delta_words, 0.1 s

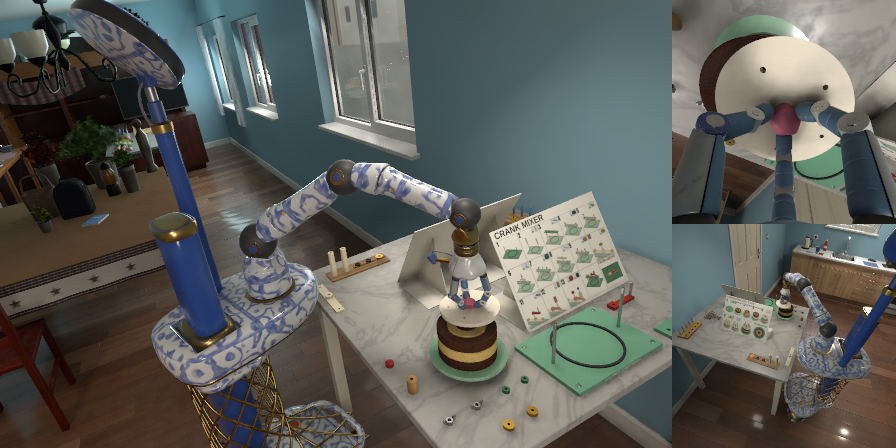R 237 705 955, 1 100 1, 88 -1 48, 26, tips 0 -20 146, 19 11 146, -18 10 146. Base. Camera 876, -7 41 91, 99 16 0

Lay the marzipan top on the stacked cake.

R left 16 down 3 near 24 tipnear 1 close 14t500508497i491494495m510494495 B500500500
